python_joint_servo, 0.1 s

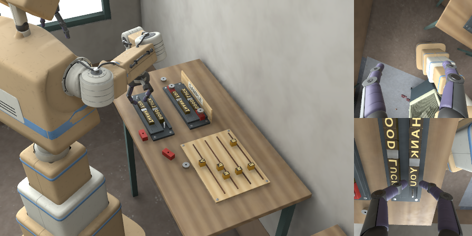R joints 85 -2 -111 65 -69 3 9, 416 -82 37, 0 0 -100, -87 50 0, 25, tips 0 -20 145, 0 21 146. L joints 136 40 -123 118 -74 29 -109, 347 300 275, 0 0 -100, 0 -100 0, 126, tips 0 75 146, 0 -74 147. Torso joints 546. Base. Camera -629 -1043 1239, 59 44 -68, 59 -81 0
right.servo_j([1.490, -0.040, -1.942, 1.140, -1.197, 0.058, 0.160])
right.gripper.move(0.025)
right.move_thumb(0.000, -0.020, 0.145)
right.move_index(0.000, 0.021, 0.146)
left.servo_j([2.373, 0.707, -2.145, 2.052, -1.286, 0.501, -1.896])
left.gripper.move(0.126)
left.move_thumb(0.000, 0.075, 0.146)
left.move_index(0.000, -0.074, 0.147)
torso.move(0.546)
base.move(0.000, 0.000, 0.000)

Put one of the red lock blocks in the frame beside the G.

right.servo_j([1.516, 0.088, -1.915, 1.352, -1.216, 0.003, 0.184])
right.gripper.move(0.026)
right.move_thumb(0.000, -0.022, 0.146)
right.move_index(0.000, 0.021, 0.147)
left.servo_j([2.373, 0.706, -2.145, 2.053, -1.286, 0.501, -1.894])
